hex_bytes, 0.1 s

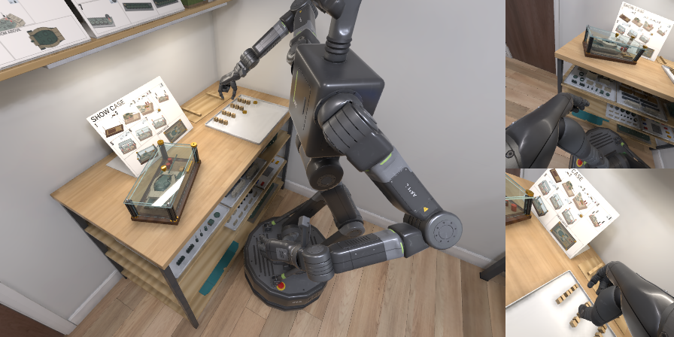R -125 640 1180, -5 100 0, -99 -5 10, 21, tips 15 22 125, 15 72 126, 6 43 74, -10 40 66, -21 39 59. L 91 749 439, 14 66 74, 98 -21 1, 96, tips 15 12 123, 21 -106 124, 4 -106 125, -13 -107 122, -28 -104 102. Base. Camera 804, 0 70 71, 100 -1 0

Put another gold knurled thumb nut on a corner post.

6F876A8008067FD880C7D800800800800800800800800800800800800800800800800800800800800800000800800800800800800800800800800800800800800800800800800
